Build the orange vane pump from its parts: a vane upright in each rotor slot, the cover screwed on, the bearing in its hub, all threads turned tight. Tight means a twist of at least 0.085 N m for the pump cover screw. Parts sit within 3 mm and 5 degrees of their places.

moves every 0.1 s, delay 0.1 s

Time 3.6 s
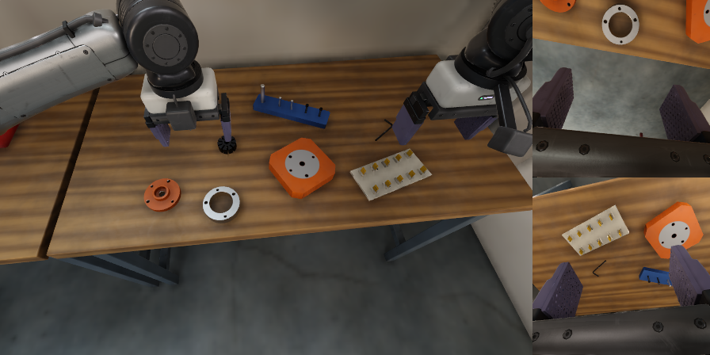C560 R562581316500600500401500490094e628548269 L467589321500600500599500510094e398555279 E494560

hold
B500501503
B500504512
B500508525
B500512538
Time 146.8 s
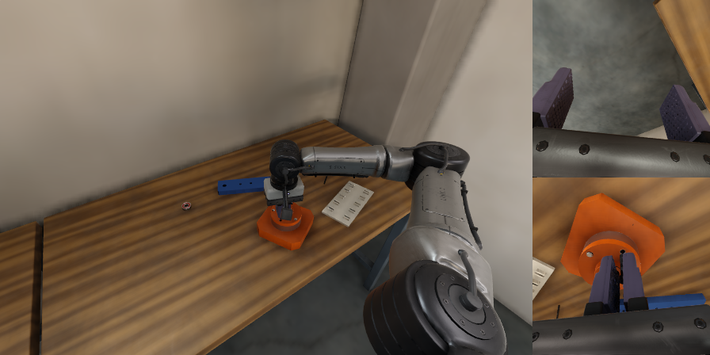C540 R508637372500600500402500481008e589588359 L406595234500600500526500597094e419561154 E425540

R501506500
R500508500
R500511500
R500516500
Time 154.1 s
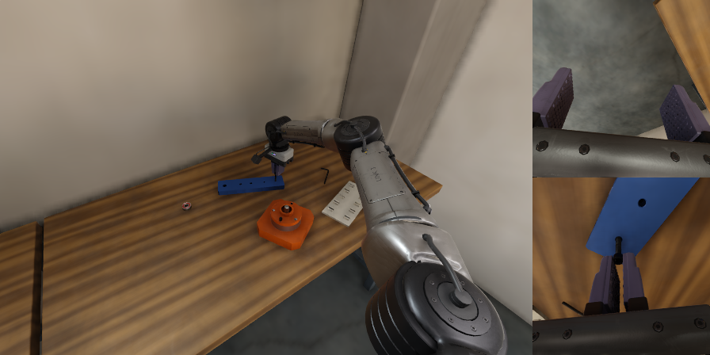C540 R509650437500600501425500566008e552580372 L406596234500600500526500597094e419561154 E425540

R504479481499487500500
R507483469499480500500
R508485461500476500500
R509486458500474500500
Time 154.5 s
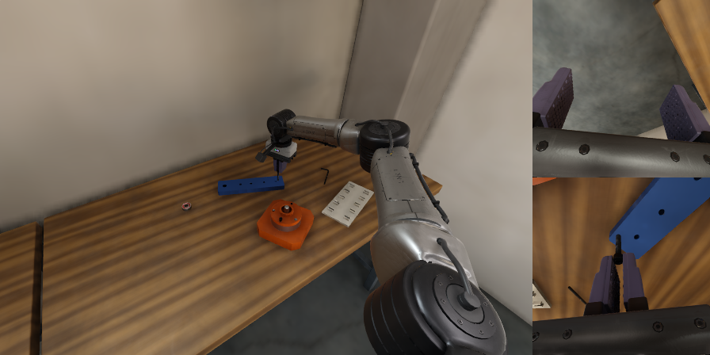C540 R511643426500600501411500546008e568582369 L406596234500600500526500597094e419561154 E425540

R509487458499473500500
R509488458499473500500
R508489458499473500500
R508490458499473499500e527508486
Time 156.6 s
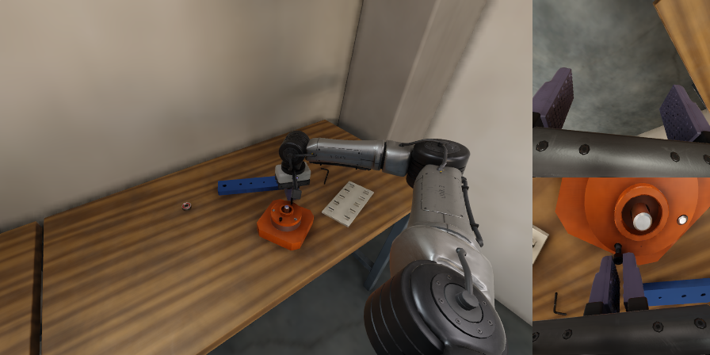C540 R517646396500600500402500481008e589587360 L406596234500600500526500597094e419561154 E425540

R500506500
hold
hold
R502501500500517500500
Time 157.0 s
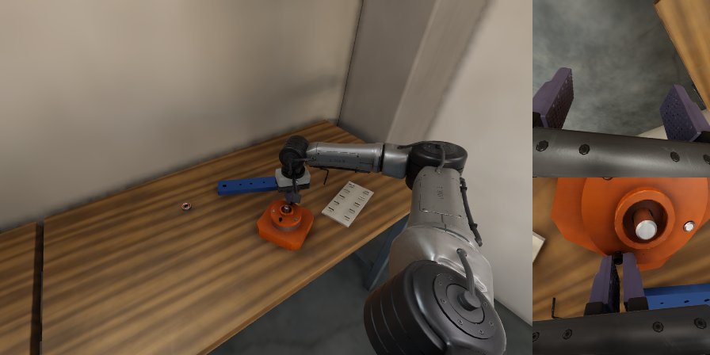C540 R517648396500600500402500481008e589588360 L406596234500600500526500597094e419562154 E425540

R504501500500534500500
R505501500500544500500e505502497
R505501499500545500500e506505496
R505501498500545500500e506504496
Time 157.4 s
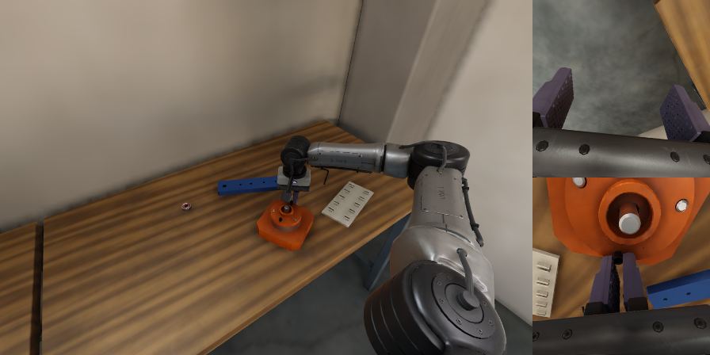C540 R519648396500600500404500527008e590588359 L406596234500600500526500597094e419561154 E425540

R504501497500544500500e504503497
R504501497500544500500e504503497
R503501496500545500500e504503497
R502501496500545500500e504504497
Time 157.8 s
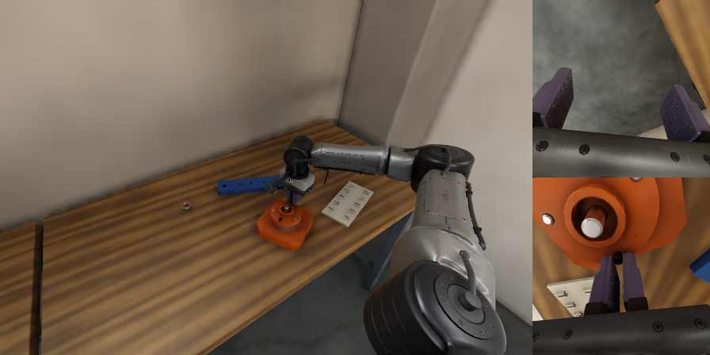C540 R520648395500600500437500578008e592589357 L406595234500600500526500597094e419561154 E425540

R502500496500542500500e504503497
R501500497500527500500e502503498
R500500499500511500500
hold
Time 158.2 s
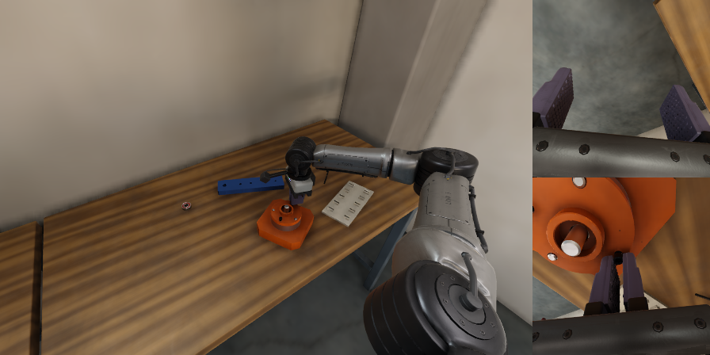C540 R521648393500600500480500598008e593590356 L406596234500600500526500597094e419561154 E425540

hold
R499500500500500500510
R499500500500500500506
hold
hold
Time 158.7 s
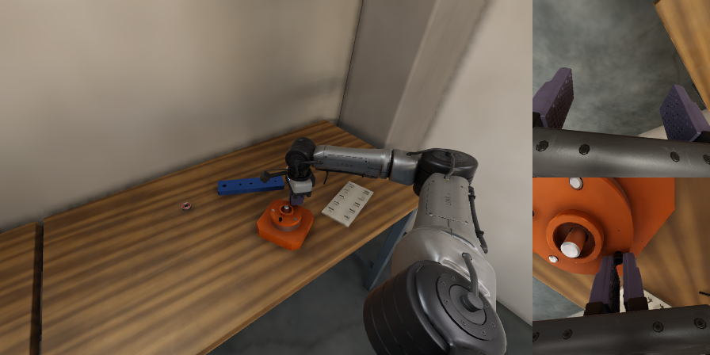C540 R521648393500600500480500598013e593590356 L406596234500600500526500597094e419561154 E425540

hold
hold
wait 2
R500491500
R500482500500502500540
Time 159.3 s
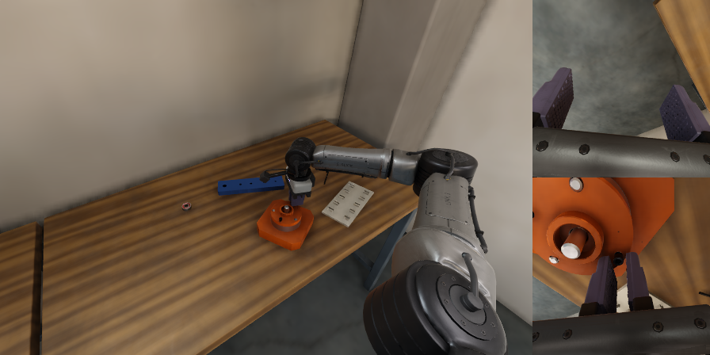C540 R521647393500600500480500598014e593590357 L406596234500600500526500597094e419561154 E425540

R495479497500509500540
R490483494500517500540
R486488491500523500540e492501505
R484493490500526500540e490502506
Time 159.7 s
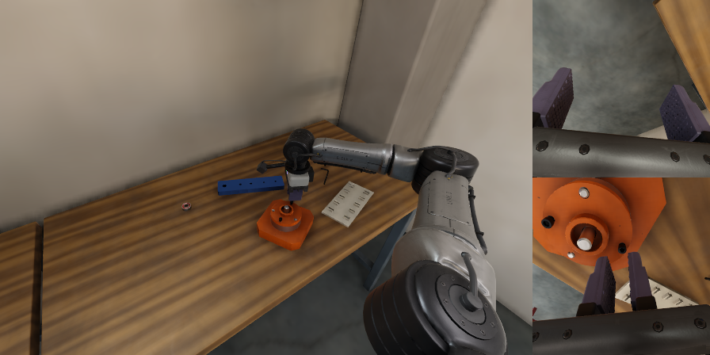C540 R518639391500600500501500600027e592590357 L406596234500600500526500597094e419561154 E425540

R483496490500527500540e490502506
R484498491500527500540
R486503491500525500540
R487508492500521500540
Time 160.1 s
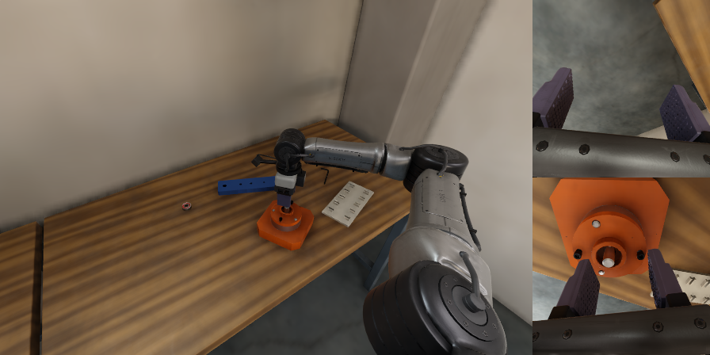C540 R511639387500600500538500593063e588589360 L406596234500600500526500597094e419561154 E425540

R492516495500513500500
R497520498
R501515500
R501506500
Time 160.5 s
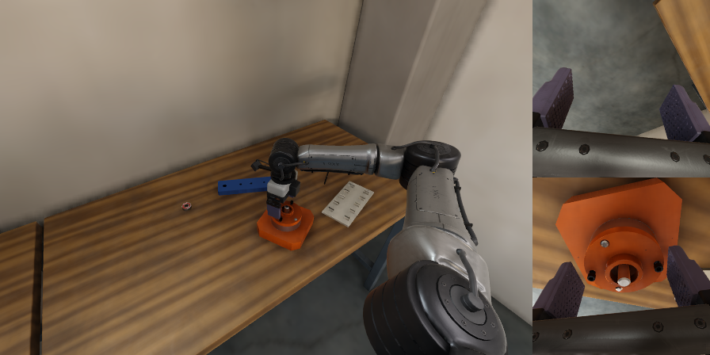C540 R509645386500600500548500587094e586588361 L406596234500600500526500597094e419561154 E425540

hold
hold
R500504500
R500508500e499504500
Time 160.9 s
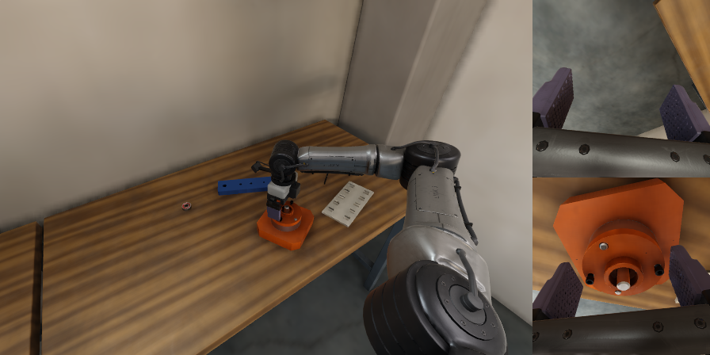C540 R509646386500600500548500588094e586588361 L406596234500600500526500597094e419561154 E425540

R500509500
R499506499
R498503498
R499501495
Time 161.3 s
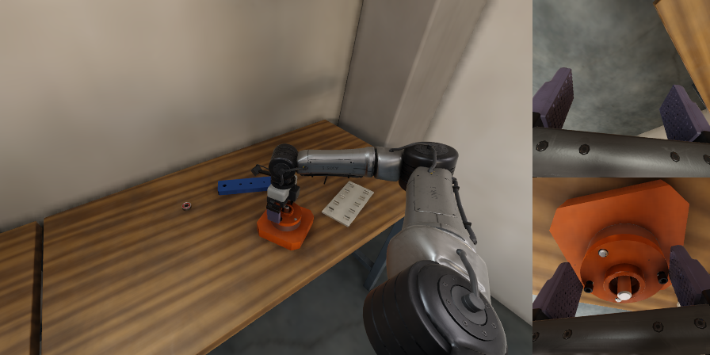C540 R509649386500600500548500588094e586589361 L406596234500600500526500597094e419561154 E425540

R506500492
R513500489
R517501487
R518501488
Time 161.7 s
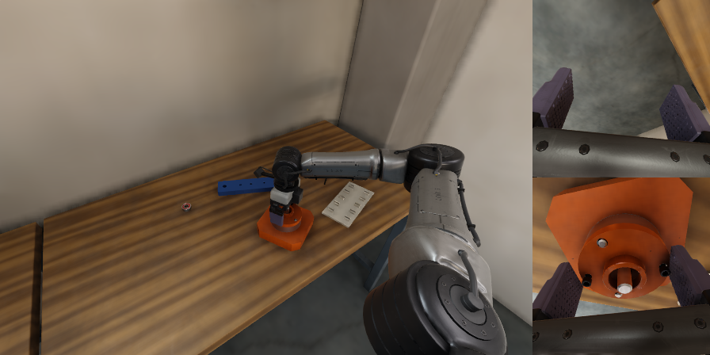C540 R513649383500600501548499588094e590590358 L406595234500600500526500597094e419561154 E425540

R514501495
R509501503
R497500510e495502503
R488499512
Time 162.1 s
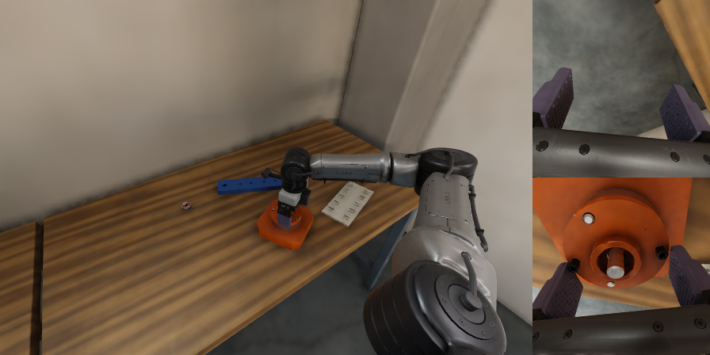C540 R516649383500600500548500588094e593590357 L406595234500600500526500597094e419561154 E425540

R482498514
R482498513
R485499506
R492499497
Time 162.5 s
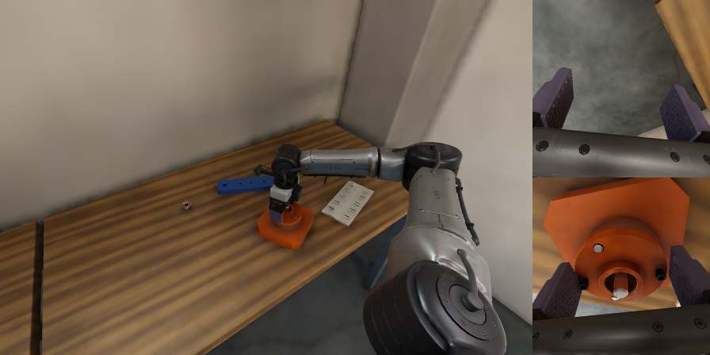C540 R510649386500600500548500588094e586588361 L406595234500600500526500597094e419561154 E425540

R503499490
R513500488
R518501486e518508488
R518501488
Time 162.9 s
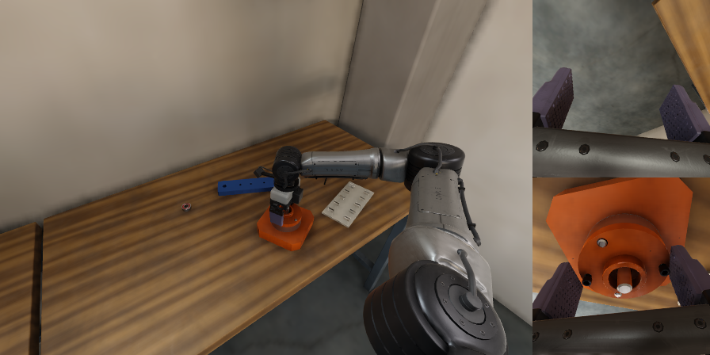C540 R513649383500600501548499588094e590590358 L406595234500600500526500597094e419561154 E425540

R514501495
R508501504
R497500510
R487499512
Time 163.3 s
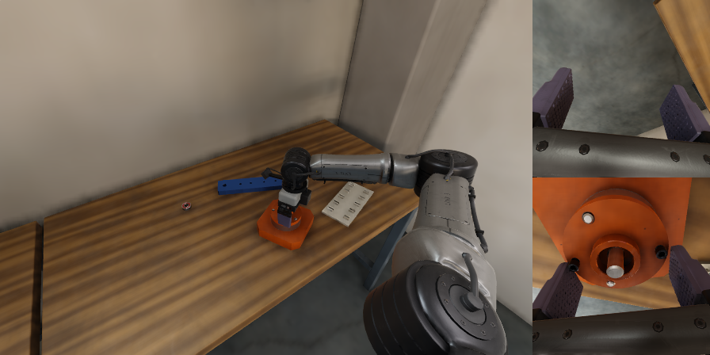C540 R516649383500600500548500588094e593590357 L406596234500600500526500597094e419561154 E425540

R482499514
R482499513
R486499506
R492499497
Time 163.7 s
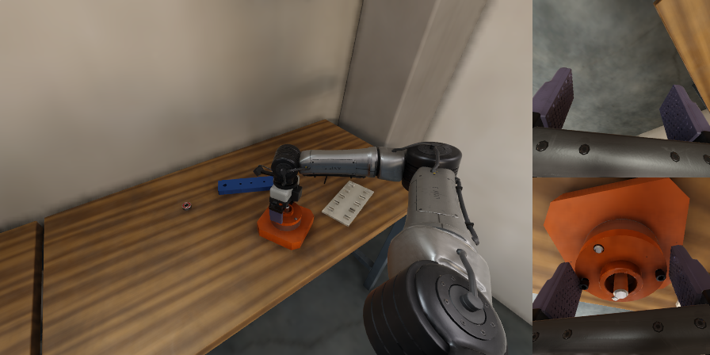C540 R510649386500600500548500588094e586588361 L406596234500600500526500597094e419561154 E425540

R503499490e506505496
R512500488
R518500486
R518501488
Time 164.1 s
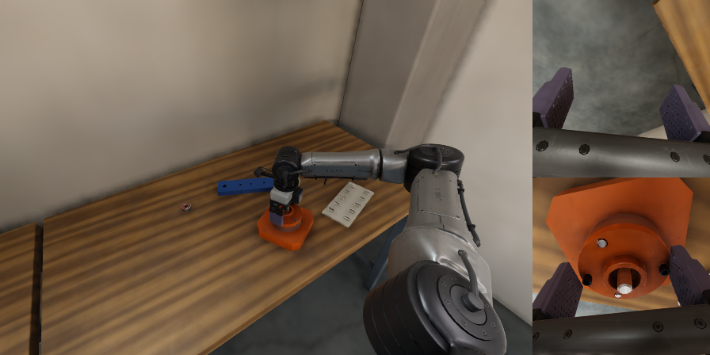C540 R513648383500600501548499588094e590590358 L406595234500600500526500597094e419561154 E425540

R514501495
R508501504
R497500510
R488499512
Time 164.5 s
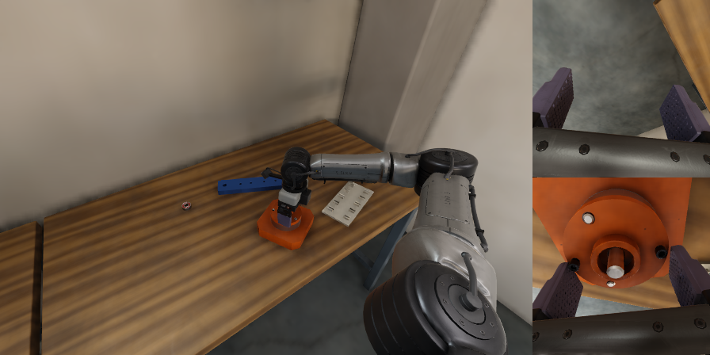C540 R516649383500600500548500588094e593590357 L406595234500600500526500597094e419561154 E425540

R482499514e482499511
R481499514
R485498506
R492498497
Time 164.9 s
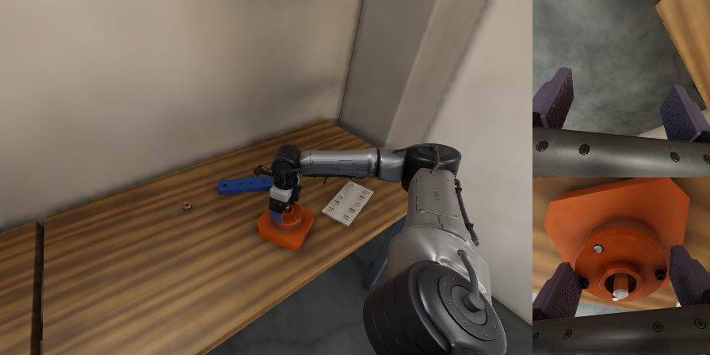C540 R510649386500600500548500588094e586589361 L406596234500600500526500597094e419561154 E425540

R503500490
R513501488
R518501486
R518501488e518506488
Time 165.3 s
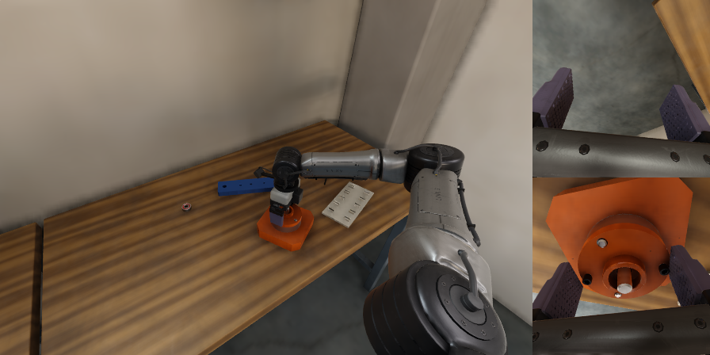C540 R513649383500600501548499588094e590590358 L406596234500600500526500597094e419562154 E425540

R514501495e511505492
R508501504e506502496
R497500510e496500503
R487499512
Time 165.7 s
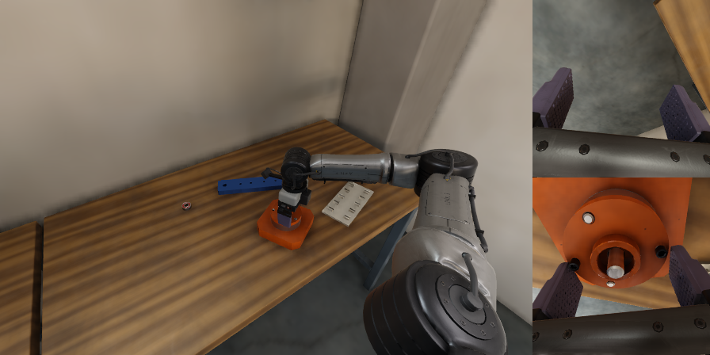C540 R516649383500600500548500588094e593591357 L406595234500600500526500597094e419561154 E425540

R482499514
R482499513
R486498506
R492498497
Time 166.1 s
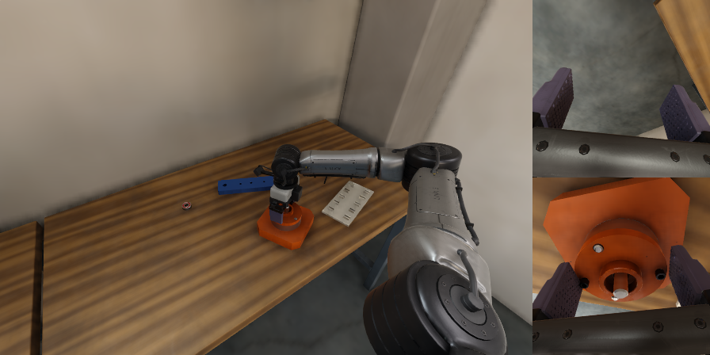C540 R510649386500600500548500588094e586589361 L406595234500600500526500597094e419561154 E425540

R502499491
R512501488
R518501487e519507488
R519501487e517508488
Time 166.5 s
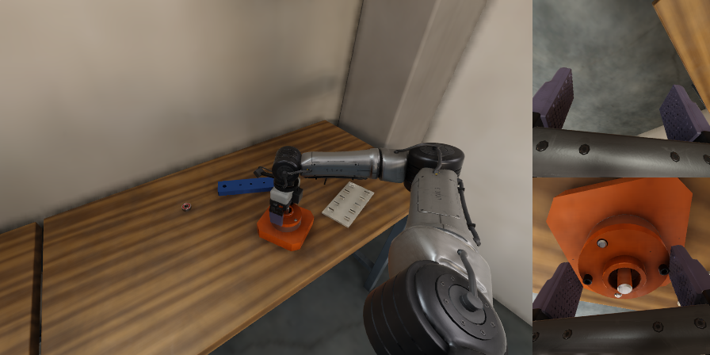C540 R513649383500600501548499588094e590590358 L406595234500600500526500597094e419561154 E425540

R514501495
R508501504
R497500510
R488499511
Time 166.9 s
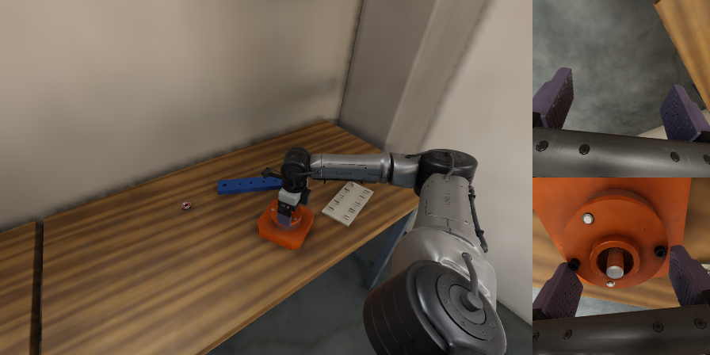C540 R516649383500600500548500588094e593590357 L406595234500600500526500597094e419561154 E425540

R483499514
R482499514
R487499509
R493499502
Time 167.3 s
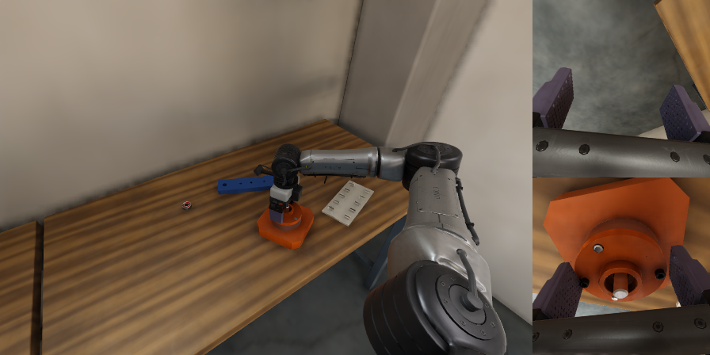C540 R510649386500600500548500588094e586588361 L406595234500600500526500597094e419561154 E425540

R498499499
hold
hold
hold
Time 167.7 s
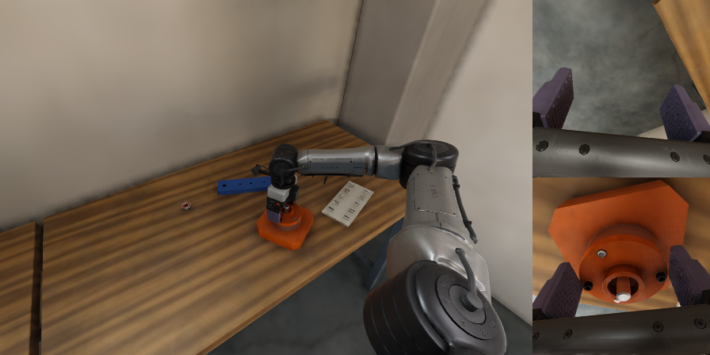C540 R509649386500600500548500588094e586588361 L406595234500600500526500597094e419561154 E425540

R498500497
R498500494
R505500491e508505495
R512500488e514507491
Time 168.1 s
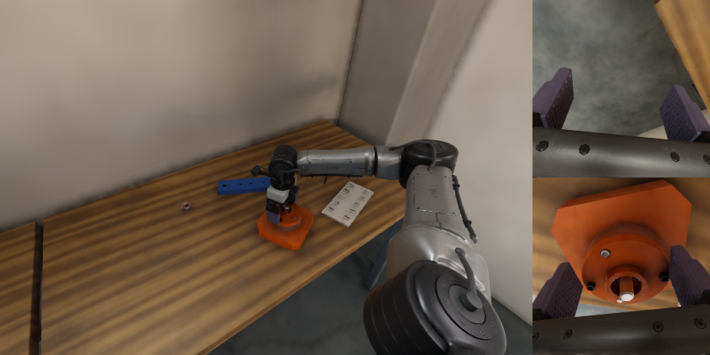C540 R509649385500600501548499588094e587589361 L406595234500600500526500597094e419561154 E425540

R517500486e519507488
R518501487
R514501494
R508501503
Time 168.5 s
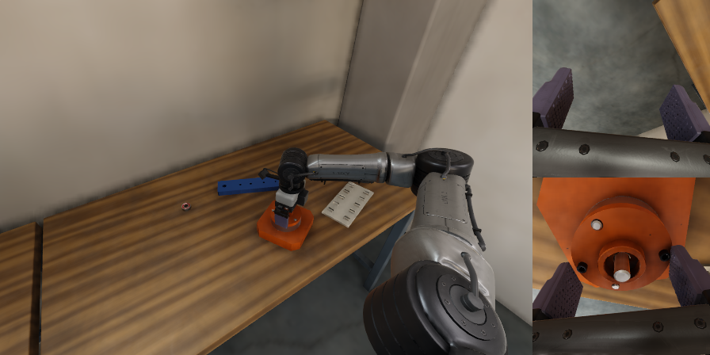C540 R516649381500600501548500588094e593591356 L406595234500600500526500597094e419561154 E425540

R497500510
R488499512
R482499513
R481499512
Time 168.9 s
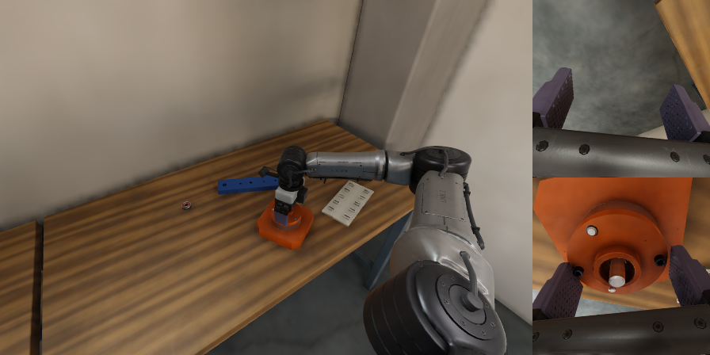C540 R513649385500600500548500588094e589589360 L406595234500600500526500597094e419561154 E425540

R485498505
R492499496
R503500490e506505496
R513501488
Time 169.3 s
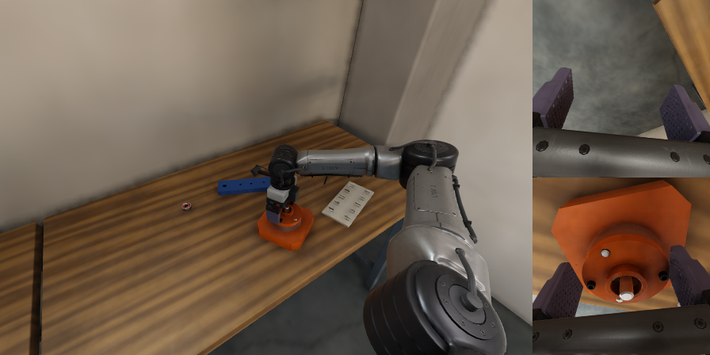C540 R509649385500600501548499588094e587589361 L406595234500600500526500597094e419561154 E425540

R518501486
R518501487
R515501494
R510501502
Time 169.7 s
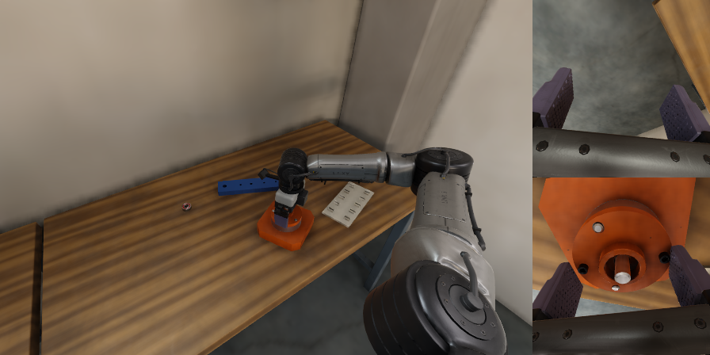C540 R516649382499600501547499588094e593590357 L406595234500600500526500597094e419561154 E425540

R499500509
R488499512e486499509
R481499514e483499511
R481499513
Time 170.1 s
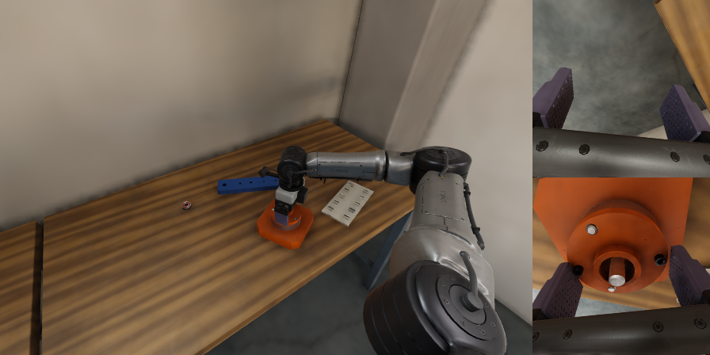C540 R513649384500600499547501588094e589590359 L406595234500600500526500597094e419561154 E425540

R484498506
R491499497
R502500490
R512501488
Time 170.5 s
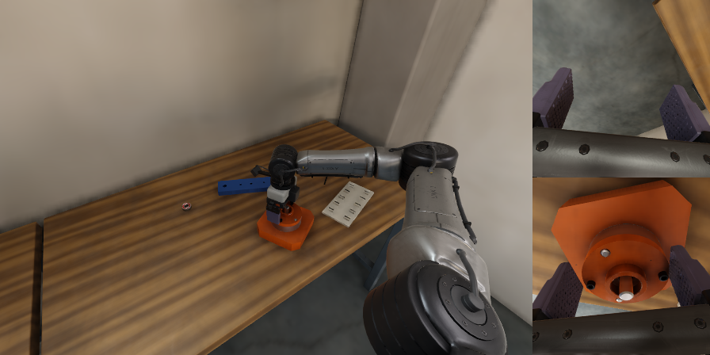C540 R509649385500600501548499588094e587589360 L406595234500600500526500597094e419561154 E425540

R518501486
R518501487
R514501494e513505491
R510501502e506505495
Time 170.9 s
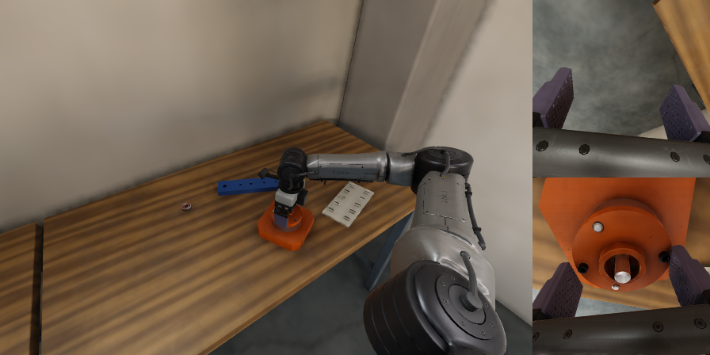C540 R516649381500600501548500588094e593590357 L406595234500600500526500597094e419561154 E425540

R498501509
R487499512
R481499514
R481499514
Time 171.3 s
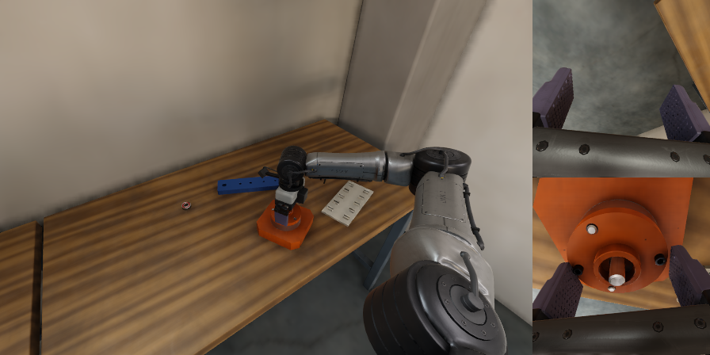C540 R513649384500600499547501588094e589590359 L406596234500600500526500597094e419561154 E425540

R486499508
R492499502
R496499499
hold
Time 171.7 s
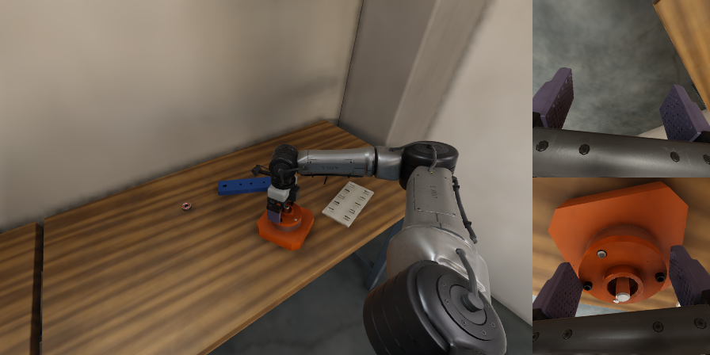C540 R509649386500600500548500588094e586589361 L406596234500600500526500597094e419561154 E425540

hold
hold
R498500498
R499500495
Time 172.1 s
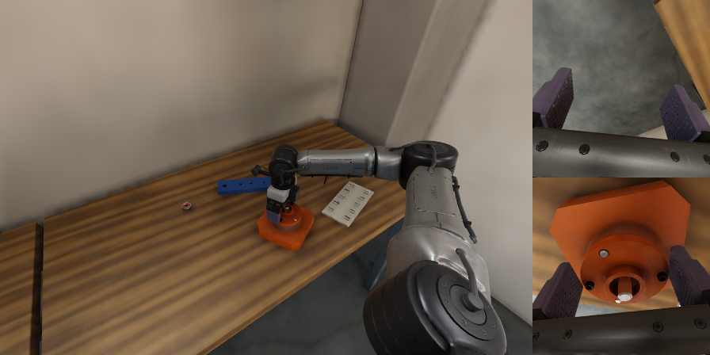C540 R509649385500600500548500588094e586588361 L406596234500600500526500597094e419561154 E425540

R505500492
R513500488e514507491
R518501485e518508488
R519501487e518506488
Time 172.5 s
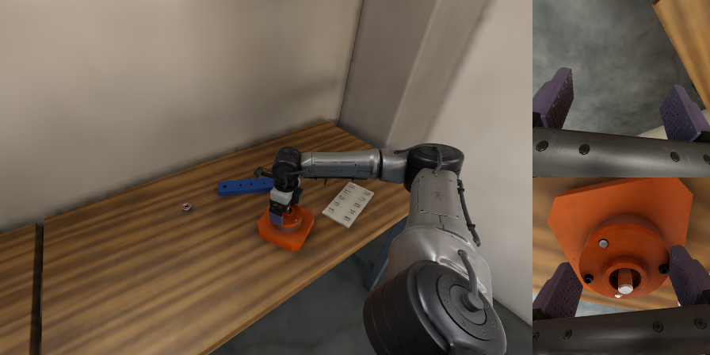C540 R513648383499600502547499588094e590590358 L406595234500600500526500597094e419561154 E425540

R515501494e511504492
R509501503e506502496
R498501510
R488500512
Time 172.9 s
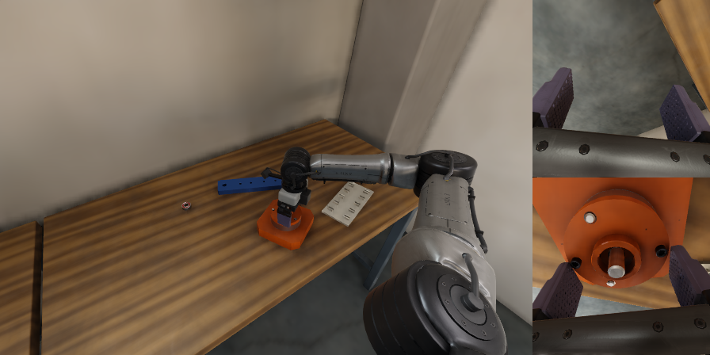C540 R516649383500600500548500588094e593591357 L406595234500600500526500597094e419561154 E425540

R482499514
R481498513
R484499506
R489499498
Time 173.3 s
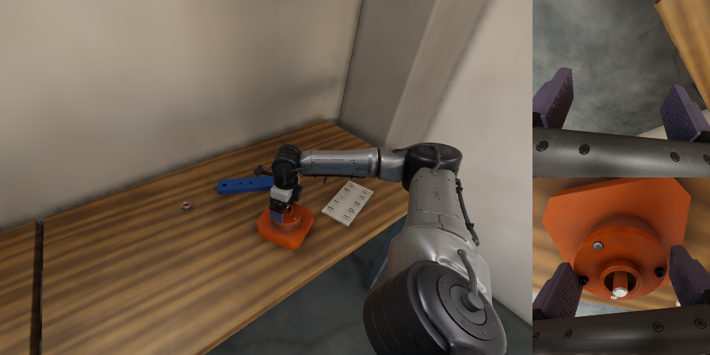C540 R510649386500600500548500588094e586589361 L406595234500600500526500597094e419561154 E425540

R501499491
R513500488e514507491
R519501485
R519501486
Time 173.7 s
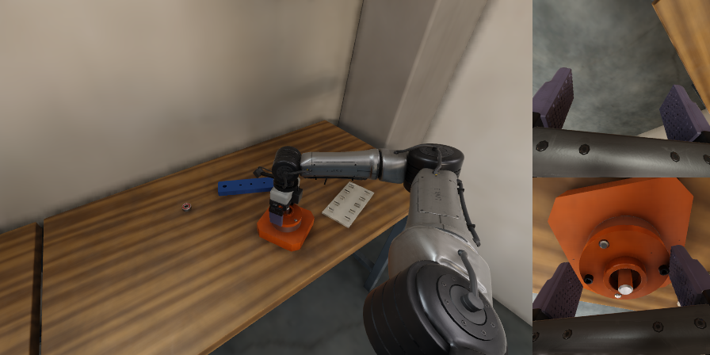C540 R512648383499600501547499588094e590590358 L406595234500600500526500597094e419561154 E425540

R516502494
R510502502
R498500509
R487499512
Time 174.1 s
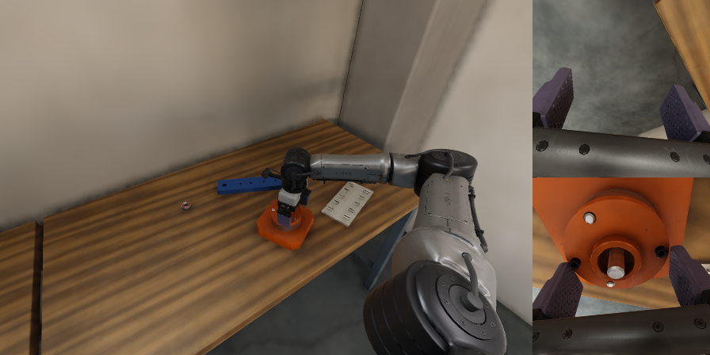C540 R516649383500600500548500588094e593590357 L406595234500600500526500597094e419561154 E425540

R482499514
R481499514e482498511
R485499509
R491498503
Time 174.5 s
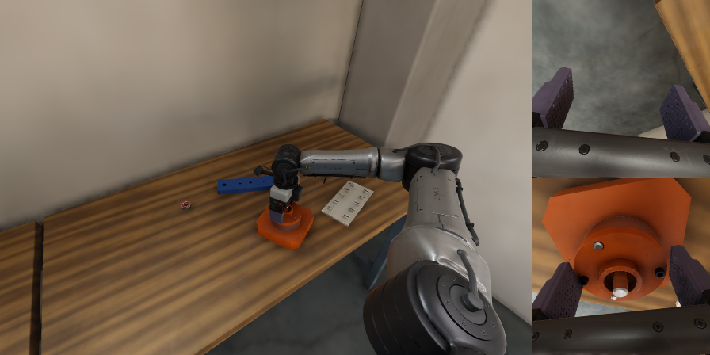C540 R510649386500600499547501588094e586589361 L406595234500600500526500597094e419561154 E425540

R496499500
hold
hold
hold
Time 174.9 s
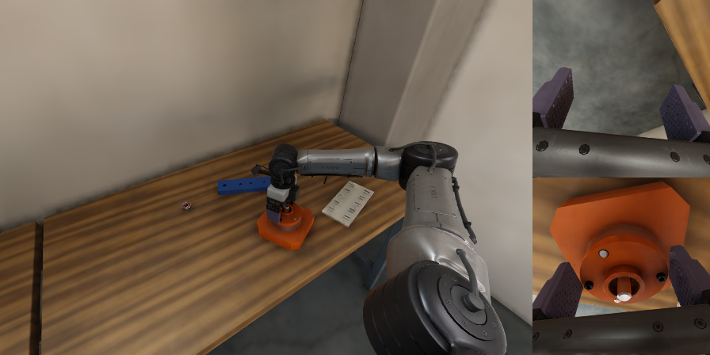C540 R509649386500600500548500588094e586589361 L406595234500600500526500597094e419561154 E425540

R500493500
R498487500
R489486502500498501500
R476491505500495501500
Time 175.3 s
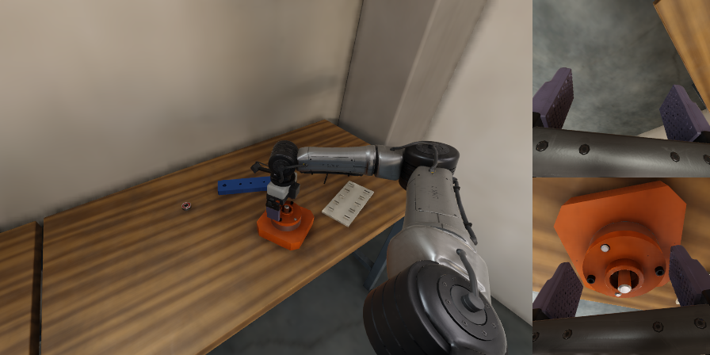C540 R507645386499600500547500588094e585588362 L406595234500600500526500597094e419561154 E425540

R460498510501492502500
R449505513502490503500
R443509514502489504500
R442511513502488505500
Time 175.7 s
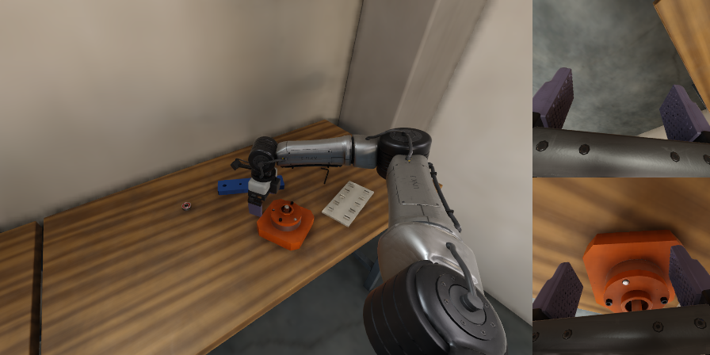C540 R489646391496600502535500594094e568582369 L406595234500600500526500597094e419561154 E425540

R442511513502488505500
R442511513501489504460
R441511513501489504460
R442511514501489505460e440495500
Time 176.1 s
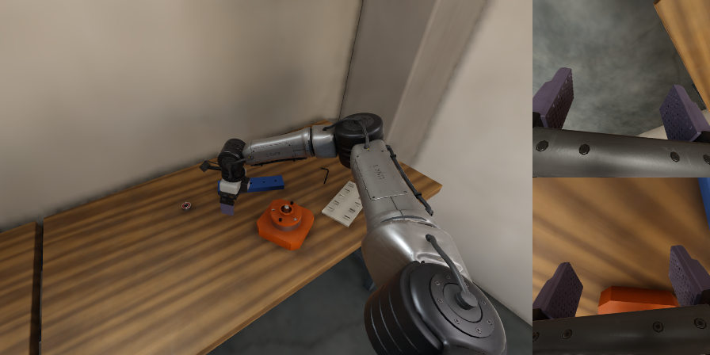C540 R465650396490599502520500598091e544578373 L406595234500600500526500597094e419561154 E425540

R442511514501488505460e439498496
R442510514501489505463e439502493
R442510513501489505500
R445510512501489504500
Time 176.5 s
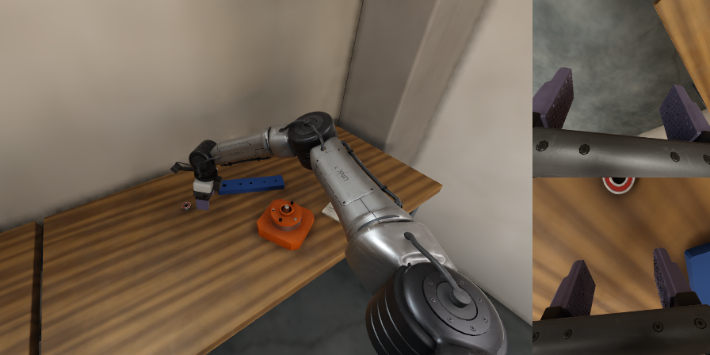C540 R441654402483599500504500600055e518579370 L406595234500600500526500597094e419561154 E425540

R456509510501491504500
R469506507500494503500
R485503505
R495501502
